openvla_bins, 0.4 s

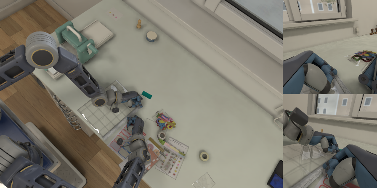R -60 119 1031, -55 -27 79, 56 -83 11, 0, tips 18 37 67, 15 39 104, 5 37 63, -8 34 56. L -4 58 1067, 57 63 53, -70 71 -7, 0, tips 18 -37 68, 15 -39 104, 5 -36 63, -8 -34 56. Camera 997, 12 -42 -90

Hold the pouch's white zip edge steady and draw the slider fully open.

98 153 112 128 128 128 0 128 128 128 128 128 128 128 128 128 128 128 128 128 128 127 128 128 128 0 128 128 128 128 127 128 128 128 128 128 128 128
